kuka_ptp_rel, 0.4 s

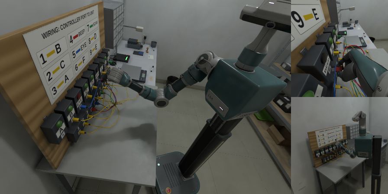R joints 27 12 11 92 -43 -94 112, 569 -474 1005, 56 -38 -73, -57 -82 -1, 2, tips 6 34 123, 17 56 125, 7 45 62, -10 43 56, -21 41 51. Torso joints 780. Base. Camera 611 337 1562, -32 -69 -65, -94 30 15

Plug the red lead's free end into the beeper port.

PTP_REL {A1 -0.93, A2 -0.17, A3 0.17, A4 2.54, A5 -0.07, A6 -1.19, A7 -1.08}
GRIP(0.0)
